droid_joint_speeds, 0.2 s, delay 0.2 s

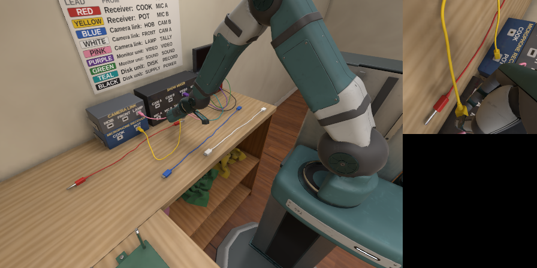R joints 93 36 114 -21 -82, 2 -604 72, -62 -54 -57, 77 -57 -30, 2, tips 15 34 125, 16 57 126, 6 44 64. Torso joints 650. Base. Camera 479 -41 540, -59 -52 -62, -66 75 0

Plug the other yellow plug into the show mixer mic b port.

[0.02, 0.04, -0.23, 0.53, -0.78, 1.00, 0.003, 0.009, 0.000, 0.005, -0.009, -0.003, 0.000, 0.005, -0.002, 0.000, 0.000, 0.000, 0.00]
